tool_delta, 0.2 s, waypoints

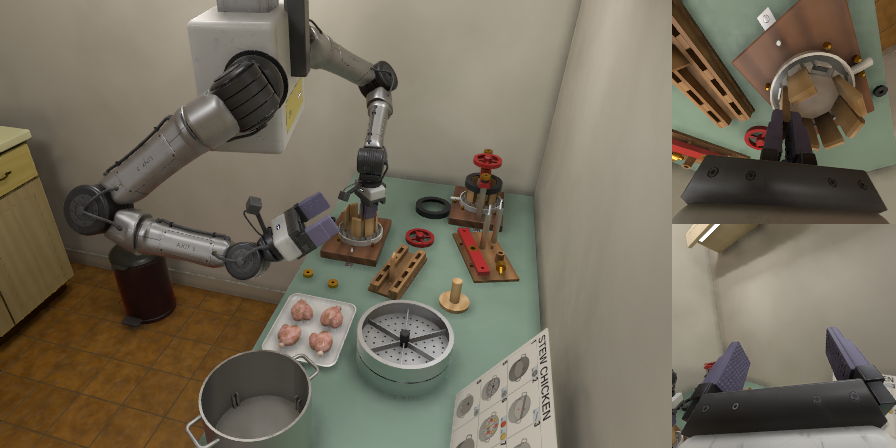R -22 500 812, 85 -49 19, 17 -9 -98, 94. L 100 801 1305, 1 100 1, -47 0 88, 8. Base. Camera 1757, 0 54 84, 100 0 0

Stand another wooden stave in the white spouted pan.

R500500500 L500500506500500500492 B500500500
